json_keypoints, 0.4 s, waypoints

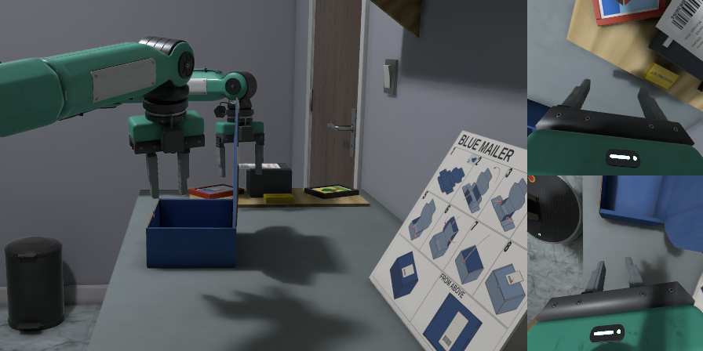R 571 -211 1030, 2 21 -98, 96 26 8, 36. L 733 340 957, 3 -4 -100, 95 32 1, 86. Base. Camera 597 -1291 1255, 12 98 -19, 99 -11 2
{"right": {"points": [567.9, -236.5, 1147.2, 543.8, -218.1, 1027.8, 597.4, -203.7, 1032.2]}, "left": {"points": [730.3, 344.3, 1077.3, 783.8, 356.6, 958.1, 682.9, 323.0, 956.8]}, "base": [0.0, 0.0, 0.000]}

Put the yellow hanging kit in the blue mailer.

{"right": {"points": [568.5, -249.4, 1151.3, 542.2, -222.9, 1033.9, 597.3, -215.3, 1036.5]}, "left": {"points": [789.5, 385.7, 1067.6, 841.6, 388.9, 947.2, 735.6, 381.7, 948.0]}, "base": [0.0, -0.1, 0.000]}
